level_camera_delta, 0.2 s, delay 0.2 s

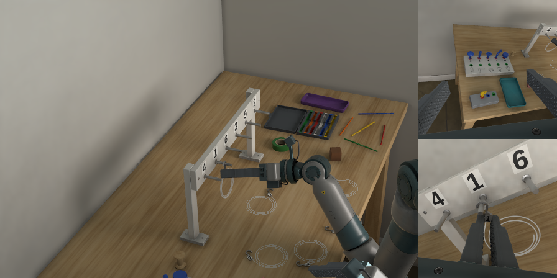R -5 1175 1587, -94 21 27, 35 56 75, 11. L 118 919 851, -56 57 60, 51 -33 79, 128. Camera 2155, -3 55 83, 100 5 0

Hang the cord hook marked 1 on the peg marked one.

R496502501500500500490 L500500500500500500500
